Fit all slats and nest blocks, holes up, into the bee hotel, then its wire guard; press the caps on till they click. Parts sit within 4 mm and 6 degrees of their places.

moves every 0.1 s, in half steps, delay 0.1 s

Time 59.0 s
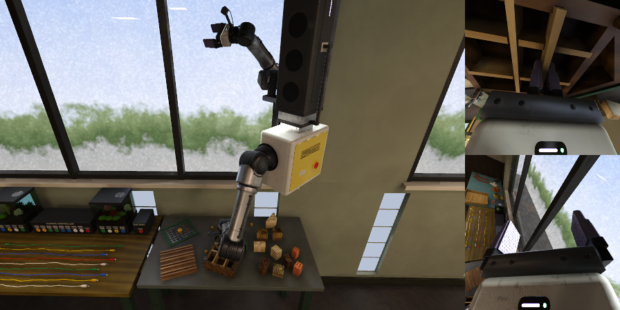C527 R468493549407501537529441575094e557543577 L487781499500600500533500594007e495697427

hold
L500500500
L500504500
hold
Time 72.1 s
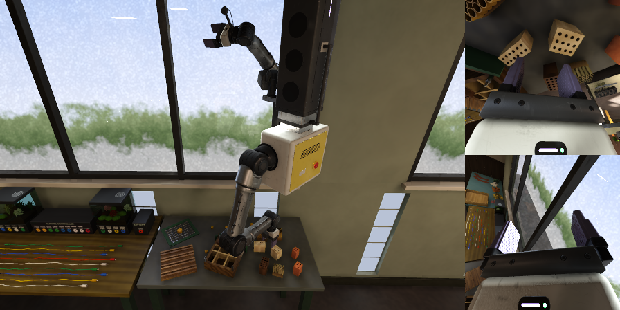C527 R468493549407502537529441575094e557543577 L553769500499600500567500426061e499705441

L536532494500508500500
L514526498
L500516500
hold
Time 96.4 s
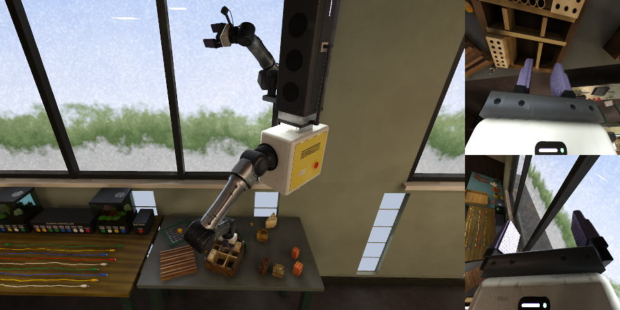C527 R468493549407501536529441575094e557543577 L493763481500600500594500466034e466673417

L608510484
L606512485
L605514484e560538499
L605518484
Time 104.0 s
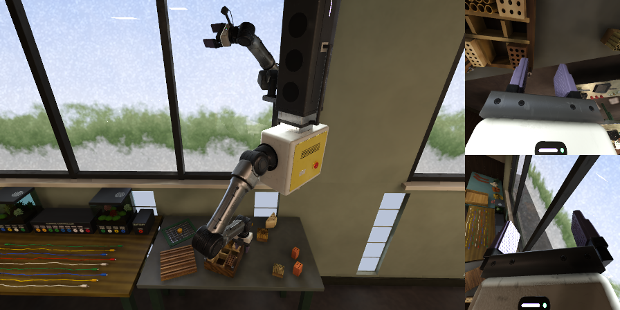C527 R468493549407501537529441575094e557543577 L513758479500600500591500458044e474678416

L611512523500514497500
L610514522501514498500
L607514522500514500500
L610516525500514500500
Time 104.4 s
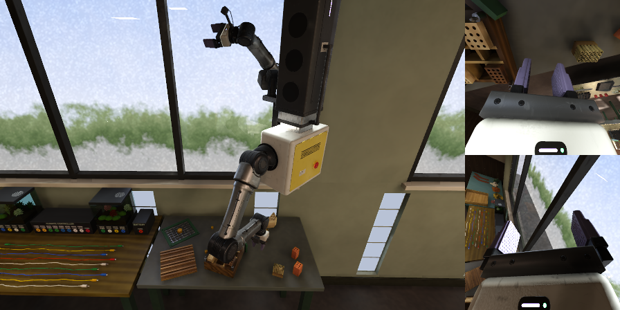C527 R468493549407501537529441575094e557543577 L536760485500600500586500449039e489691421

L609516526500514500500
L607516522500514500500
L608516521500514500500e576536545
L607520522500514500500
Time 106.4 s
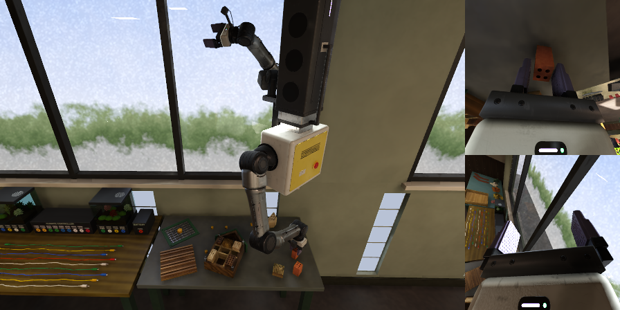C527 R468493549407501537529441575094e557543576 L591783497500600500571500429039e532708447

hold
hold
L500500500500500500461
hold
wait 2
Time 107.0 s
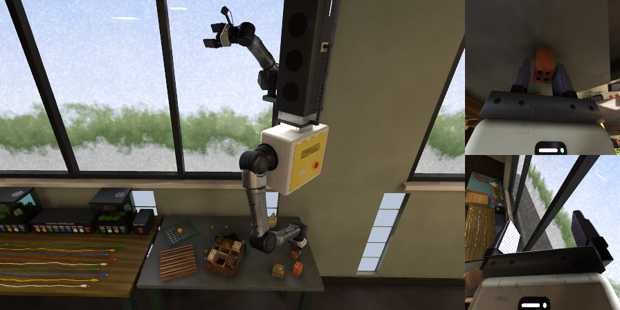C527 R468493549407501537529441575094e557543576 L591784497500600500571500430038e532708448

hold
hold
L500492500
L500478500
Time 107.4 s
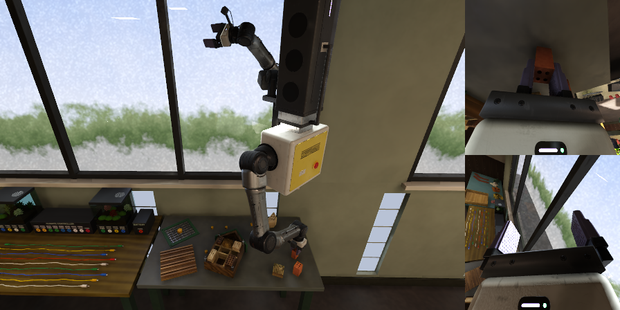C527 R468493549407501537529441575094e557543576 L591784497500600500571500430028e532708448

L500452500
L500422500e488496482
L480412500500498500500
L446422500499494502500
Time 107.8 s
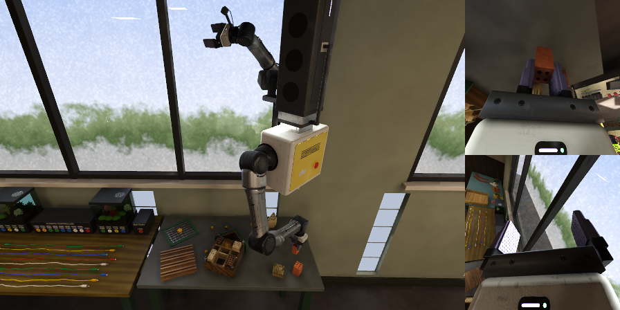C527 R468493549407501537529441575094e557543576 L589769497501600501571500430028e529707443

L416442501499492502500
L400460502500490500500
L393474505500488500500
L390484502500488500500
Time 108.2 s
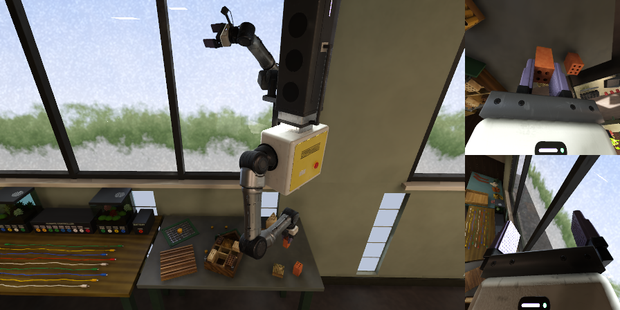C527 R468493549407501537529441575094e557543577 L573760498501600500575500434028e520706438

L393488502500488500500
L390492502499488502500
L392494504499488502500
L392494504500490500500e422472486
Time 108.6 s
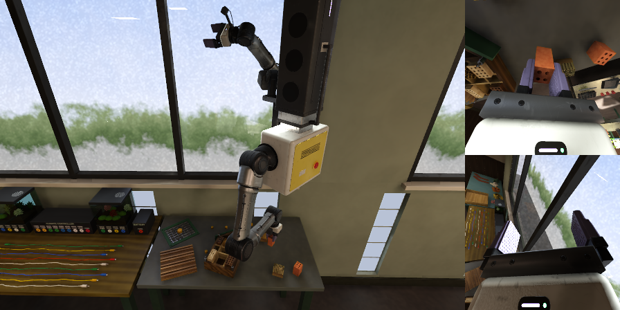C527 R468493549407501537529441575094e557543577 L550758498500600500581500441028e504702433

L390494502502490501500e422468486
L390494502502488501500e427466485
L393494502500488500500
L392494504500488500500
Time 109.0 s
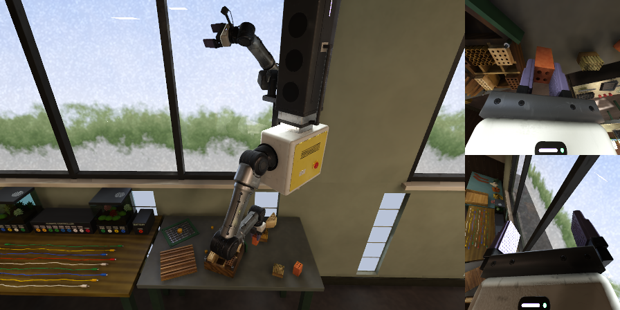C527 R468493549407501537529441575094e557543577 L527756498500600500585500448028e489696429

L390494505500488500500
L390494502500488500500
L390496502499488502500
L390496502499488502500
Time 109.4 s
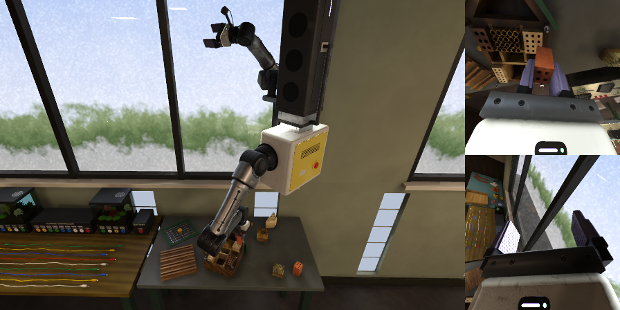C527 R468493549407501537529441575094e557543576 L501755499500600500590500457028e472685426

L392500504500488500500
L393504502502490501500
L401512501502490501500
L414520503500492500500
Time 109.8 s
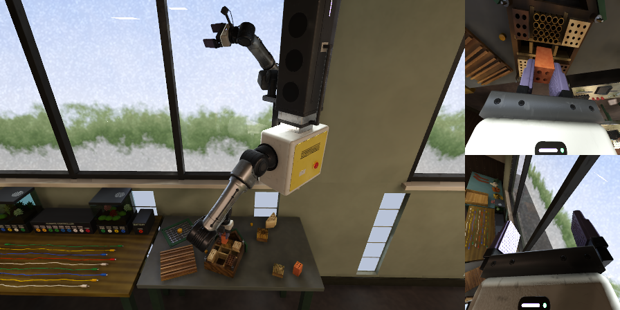C527 R468493549407501537529441575094e557543576 L481756499500600500593500463028e465679425

L443526501500494500500
L472526502
L496520499
hold
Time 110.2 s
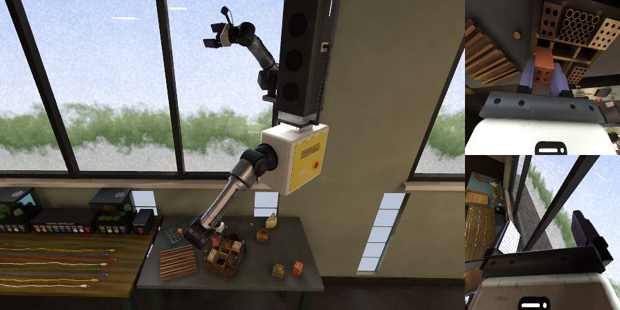C527 R468493549407501537529441575094e557543576 L471761499500600500594500466028e462677426

hold
hold
L501514498
L501528498
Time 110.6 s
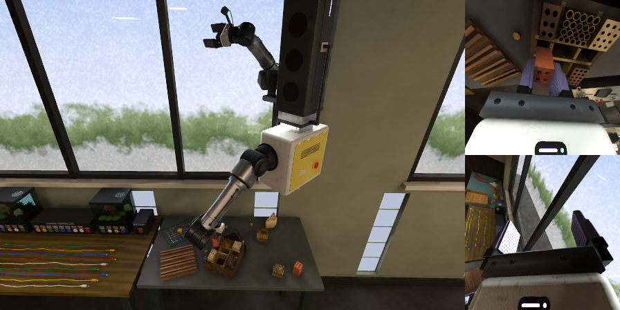C527 R468493549407501537529441575094e557543576 L471763499500600500594500466028e463678427

L501536498
L500536500
L500536500
L502538501
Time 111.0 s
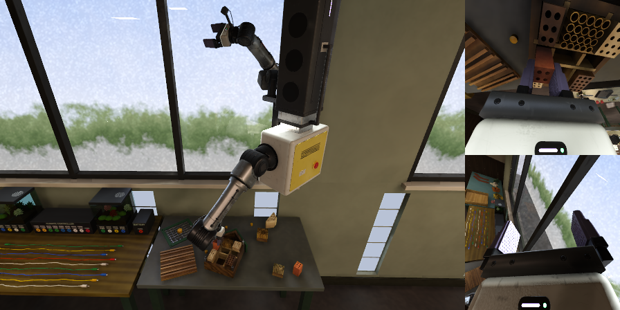C527 R468493549407501537529441575094e557543576 L471769499500600500594500466028e465681428

L500542500
L500542500
L500532500
L500520500500500500510
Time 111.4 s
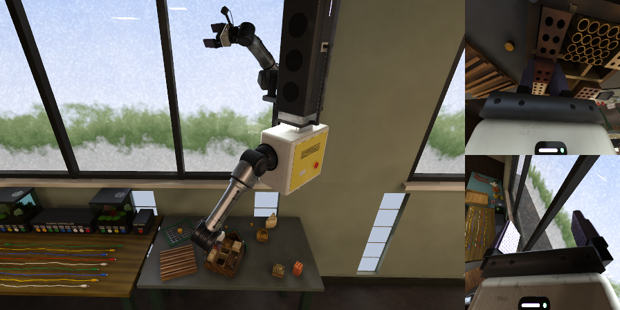C527 R468493549407501537529441575094e557543576 L471778499500600500594500466028e468685431

L498508499500500500506
hold
hold
hold
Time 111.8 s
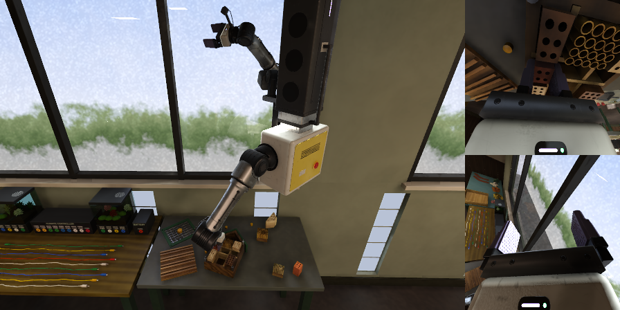C527 R468493549407501537529441575094e557543576 L471780499500600500594500466028e469686432

hold
hold
hold
hold
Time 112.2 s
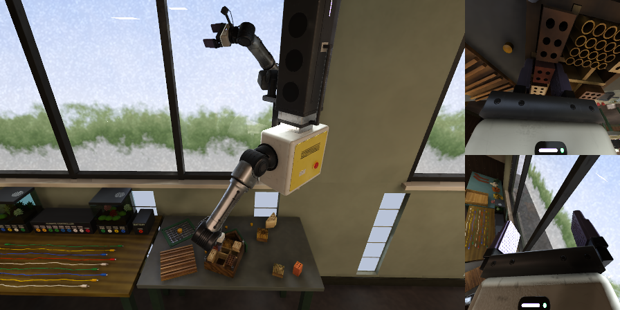C527 R468493549407501537529441575094e557543576 L471780499500600500594500466034e469686432

hold
L500484500
L502464501
L505436503
L519420508
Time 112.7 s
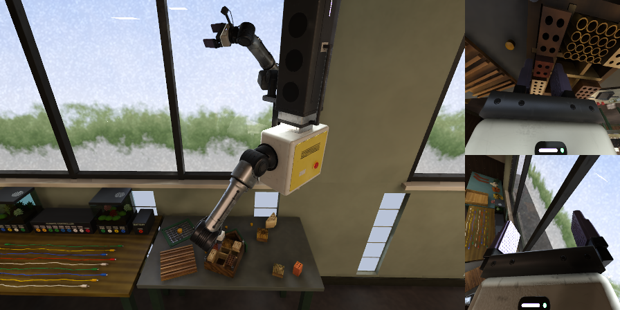C527 R468493549407501537529441575094e557543576 L471775499500600500594500466034e467685431

L550436523498496499500
L585466539498494499540
L606490548500494500540
L606498548500492500540
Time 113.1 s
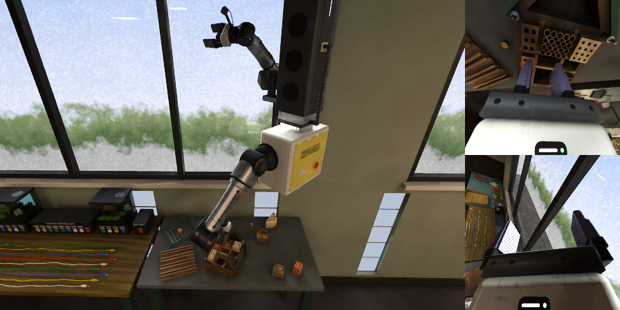C527 R468493549407501537529441575094e557543576 L484763505500600500595500469034e468685430

L601504548500492500540
L603506549500492500540
L604508547500492500500
L604510547500492500500
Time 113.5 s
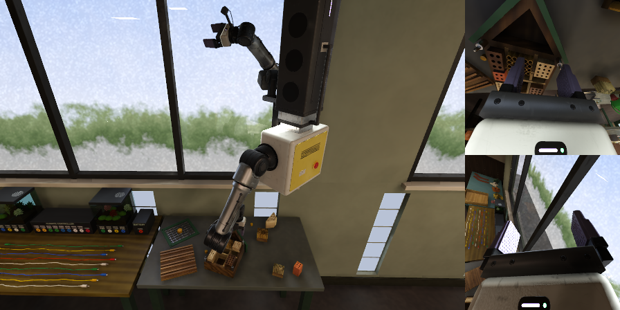C527 R468493549407502537529441575094e557543576 L505764515500600500597500475063e480697438

L601512548500494500500
L603514549500494500500
L603516549500492500500
L601520545500492500500
